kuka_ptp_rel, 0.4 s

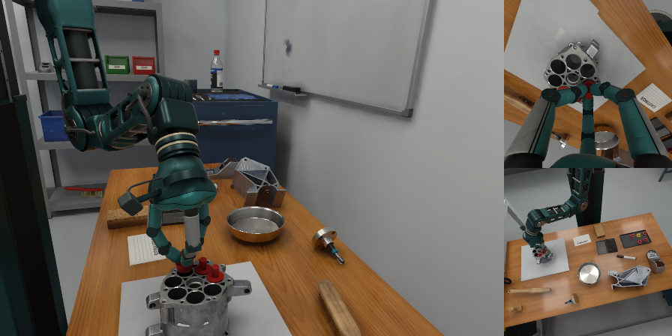R joints 50 7 109 -14 -78 -160, 313 -317 137, 0 0 -100, -31 95 0, 6, tips 0 -10 151, 10 6 151, -10 6 151. Torso joints 708. Base. Camera 332 -762 427, 18 93 -31, 98 -17 3

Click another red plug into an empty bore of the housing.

PTP_REL {A1 0.02, A2 -0.36, A3 -1.64, A4 -0.10, A5 1.93, A6 0.50}
GRIP(23.9)
